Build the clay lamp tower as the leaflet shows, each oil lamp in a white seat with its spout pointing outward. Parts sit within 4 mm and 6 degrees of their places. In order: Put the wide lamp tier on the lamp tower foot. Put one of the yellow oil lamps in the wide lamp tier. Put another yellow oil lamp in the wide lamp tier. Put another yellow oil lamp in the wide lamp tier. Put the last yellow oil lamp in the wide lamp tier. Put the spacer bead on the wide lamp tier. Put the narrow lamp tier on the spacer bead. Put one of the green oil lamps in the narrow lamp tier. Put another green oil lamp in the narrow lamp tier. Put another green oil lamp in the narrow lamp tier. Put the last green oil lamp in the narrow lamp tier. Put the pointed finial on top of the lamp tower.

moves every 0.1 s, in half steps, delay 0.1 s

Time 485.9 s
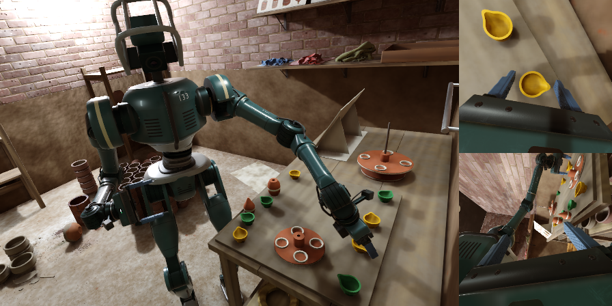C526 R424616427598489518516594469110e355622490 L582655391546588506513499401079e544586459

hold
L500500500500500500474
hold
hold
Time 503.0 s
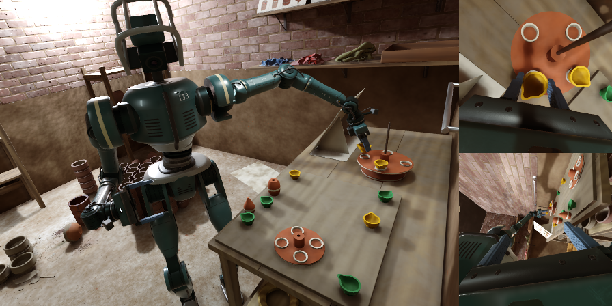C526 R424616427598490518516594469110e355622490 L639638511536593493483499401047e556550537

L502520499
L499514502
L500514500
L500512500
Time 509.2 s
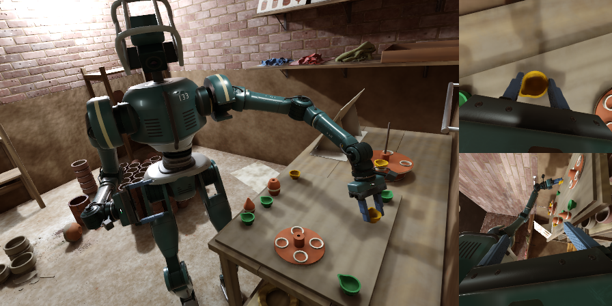C526 R424616427598489518516594469110e355622490 L600649414514593465407500463048e562575497

L499398502
L499398502
L500402500
L500410500
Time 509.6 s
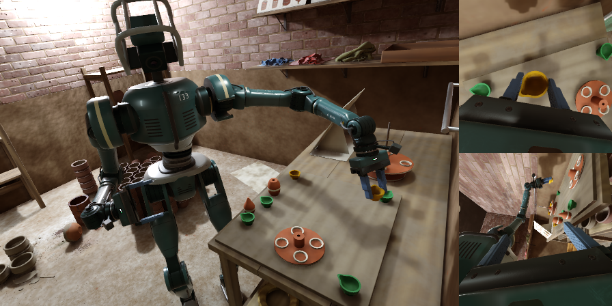C526 R424616427598489518516594469110e355622490 L600626414514593465407500464048e563568502

L498432499
L499456502
L500478500
L500492500
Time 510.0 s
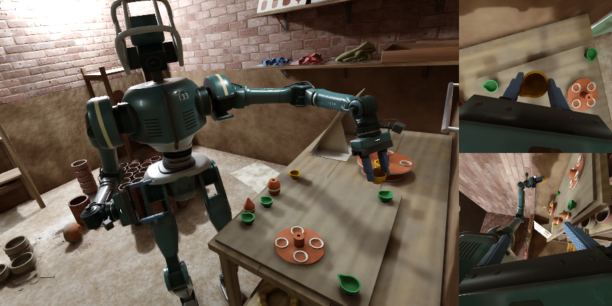C526 R424616427598489518516594469110e355622490 L600613414513593465407500464048e564564503

hold
hold
hold
B499502499
B496504498
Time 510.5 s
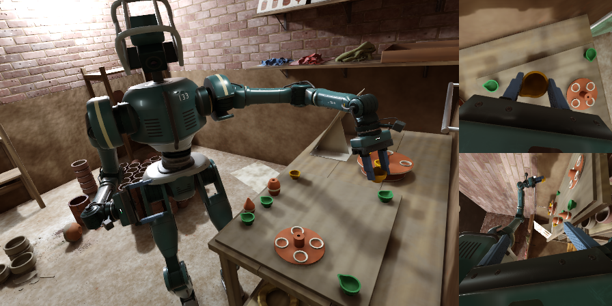C526 R424616427598489518516594469110e355622490 L600613414513593465407500464048e564564503

B494507496
B491510494
B489514493
B486517492
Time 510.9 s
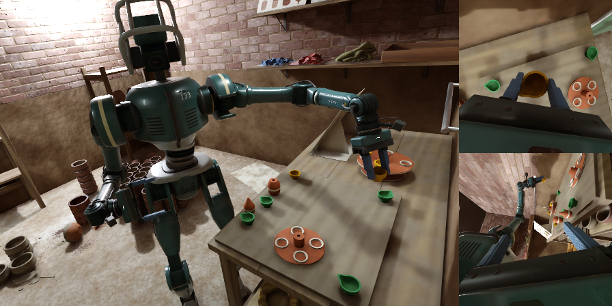C526 R425616431598489517515594469110e357622494 L601613416513593465406500465048e566564505

B484519491
B482521489
L500500500 B480524487
B478527486
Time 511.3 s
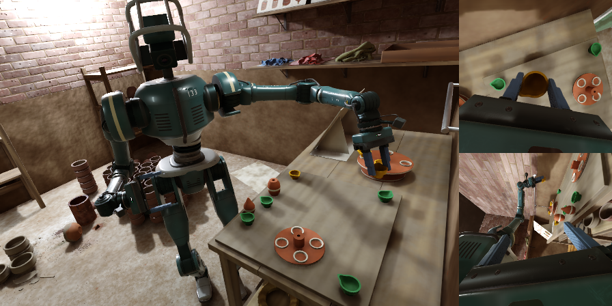C526 R429616441599489513514594468110e362622506 L604613421512593465405500468048e571564511

B476529486
B474530485
B473532483
B472534482
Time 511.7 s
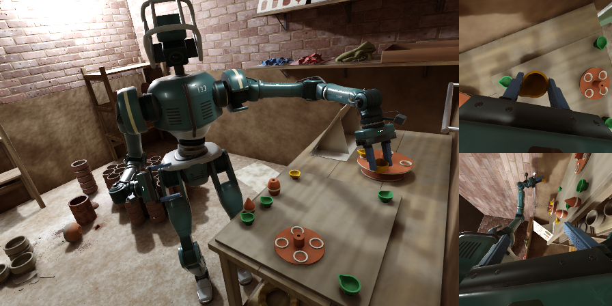C526 R435616456599489509513594468110e371622523 L609613428510593464404500473048e580564519

B471536482
B470537482
B469538481
B468538481
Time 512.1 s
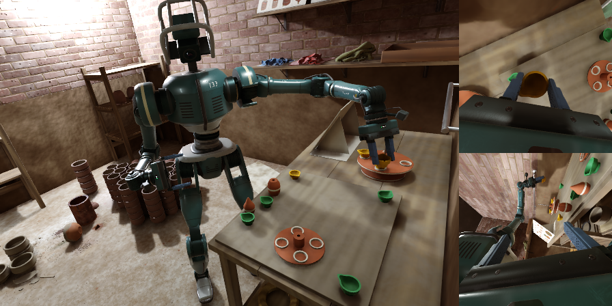C526 R443616474599489503511594467110e383622545 L615613436508593464402500478048e591564528

B468538480
B468539480
B468539480
B468539480
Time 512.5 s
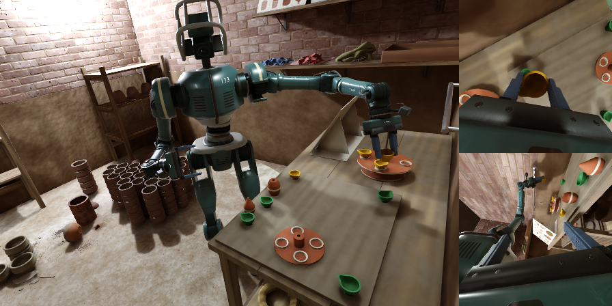C526 R453616493599489497509594466110e397622567 L622613444506593463401500484048e604564537

B469538481
B469537481
B470536481
B471536482
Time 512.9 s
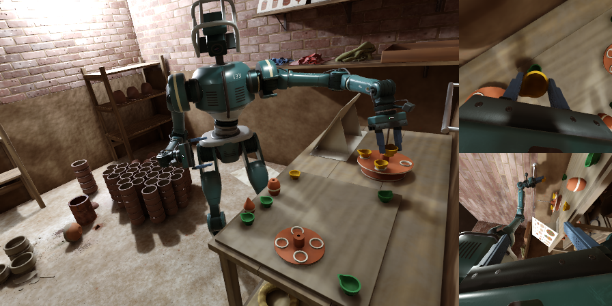C526 R464616511599489491507594466110e413622588 L630613452504593463400500490048e618564546

B472534483
B474532484
B475530485
B476528486
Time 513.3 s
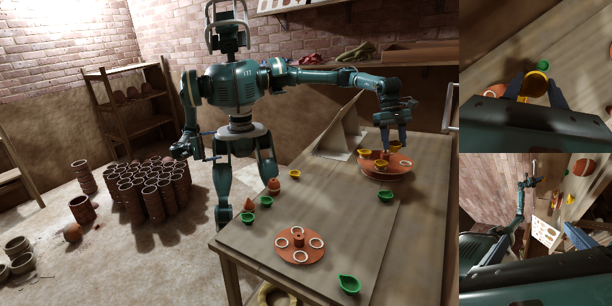C526 R474616526598489486505594466110e428622606 L637613458502593463400500496048e630564553

B478526487
B481524488
B483521489
B484518490
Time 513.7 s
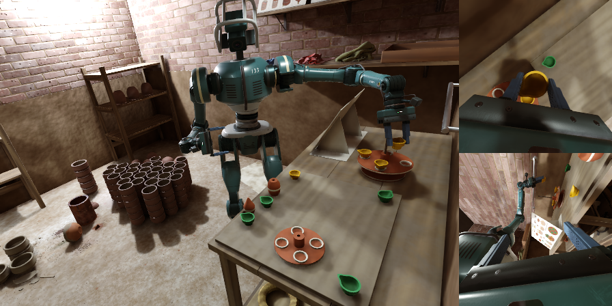C526 R483616537598489482504594465110e440622620 L643613463500593463400500499048e640564558

B486516492
B489513493
B492510495
B495507497
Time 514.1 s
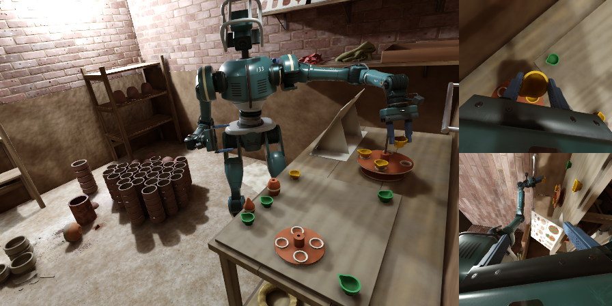C526 R488616543597490479503594465110e448622628 L646613465499593463400500502048e646564561

B497504498
hold
hold
L501478508
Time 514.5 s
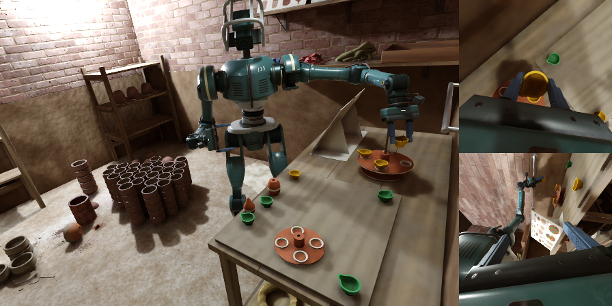C526 R489616545597489479503594465110e450622630 L647613466499593463400500502048e648564562

L506454517
L515436541500496500500
L521428562
L527428577500494500500
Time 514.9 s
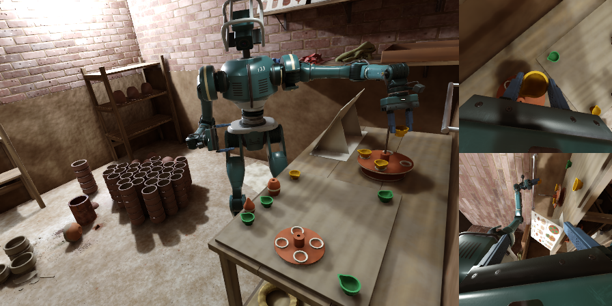C526 R489616544597489479503594465110e450622630 L649602472500593462400500501048e649561566

L531434589500492500500
L531440595500494502500
L534448599502494502500
L536466602502492500500
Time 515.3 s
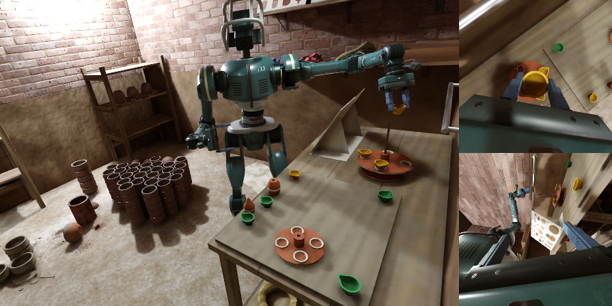C526 R489616545597489479503594465110e450622630 L656587492501593462400500495048e653555583

L536490602500492500500
L531532593500494500500e486478598
L527572575500496500500e482488585
L520596552500496502500
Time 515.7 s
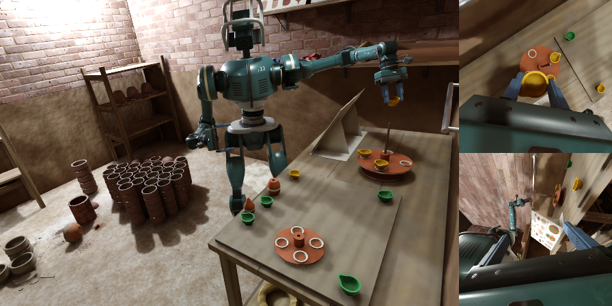C526 R489616545597489479503594465110e450622630 L663590513504593462400500490048e652549606

L512606535
L509614521502498500500
L506614513
L503604508500498500500
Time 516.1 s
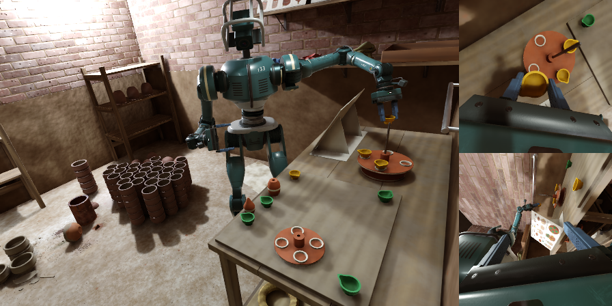C526 R489616545597489479503594465110e450622630 L666614521504593463401499488048e649547613

L502590504e506510483
L502568502e506514483
L502544500
L500520500
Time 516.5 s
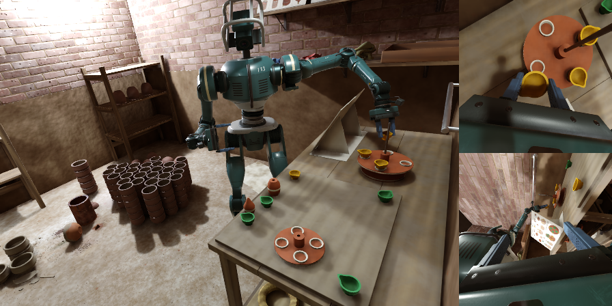C526 R489616545597489479503594465110e450622630 L666632522504593463401499488048e651549609

hold
hold
hold
L497504478
L497512458500502500500
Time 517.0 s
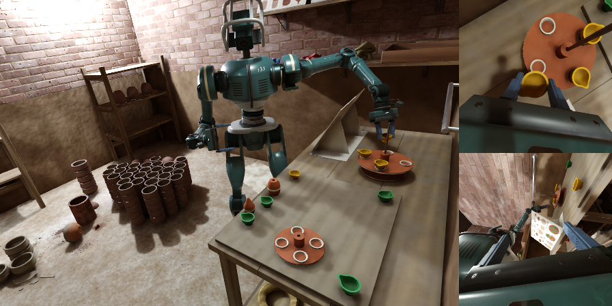C526 R489616545597489479503594465110e450622630 L666633522504593463401500488048e651549608

L497526458
L498536468498502498500
L498532482
L499524494500500500500
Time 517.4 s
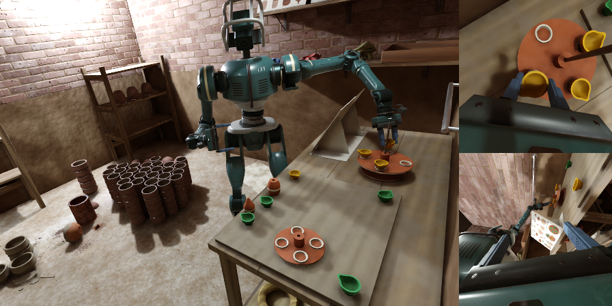C526 R489616545597489479503594465110e450622630 L666639514504593463401500489048e653552600

L500518500
L500514500
L500512500
L500512500
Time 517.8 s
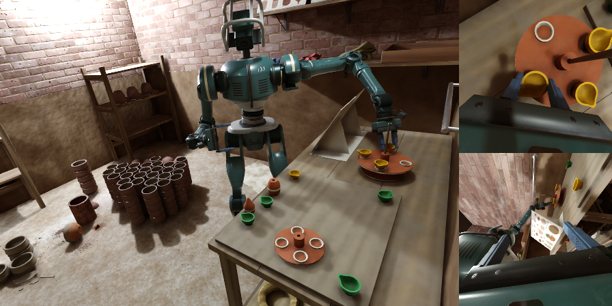C526 R489616545597489479503594465110e450622630 L666643513504593463401500489048e653553597

hold
hold
hold
L500502500500500500515
hold
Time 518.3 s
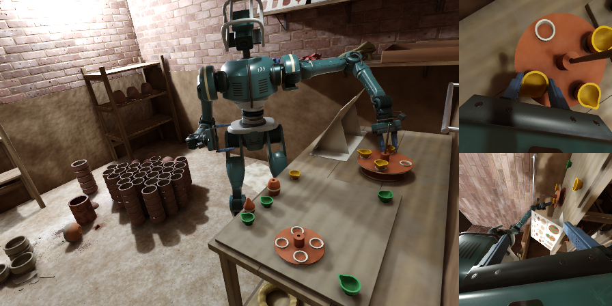C526 R489616545597489479503594465110e450622630 L666645513504593463401500489048e653553596

hold
hold
L500490502
L498468504
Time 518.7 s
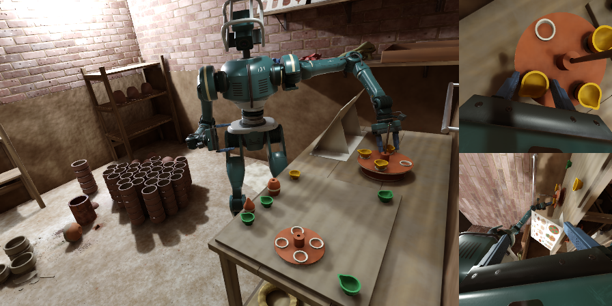C526 R489616545597489479503594465110e450622630 L666645513504593463401500489063e653553596

L497448512
L498440530
L483436542502508500505e487482564
L456432539504524500500
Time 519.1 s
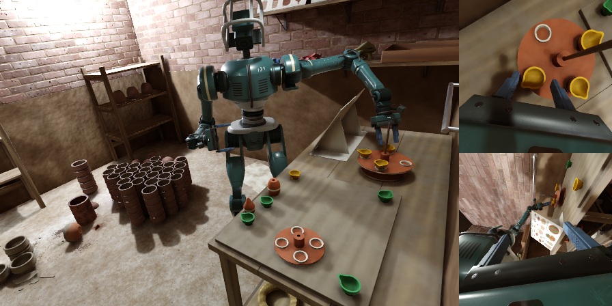C526 R489616545597489479503594465110e450622630 L665635516504593462401500489063e652550603

L436440518506538499500
L424462487508548499500
L417482462510554499500
L415494448510556499500
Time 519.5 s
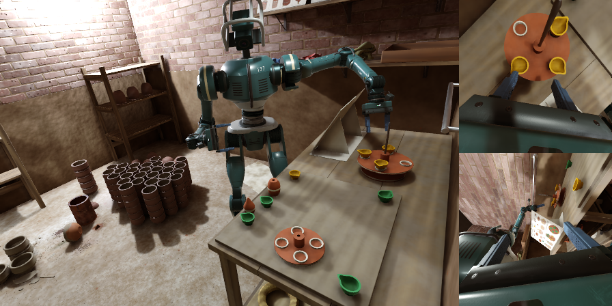C526 R489616545597489479503594465110e450622630 L653622520496594466401501515068e651548610

L417500443508554497500
L419502443507554495500
L421504445507554495500
L422504451505554495500
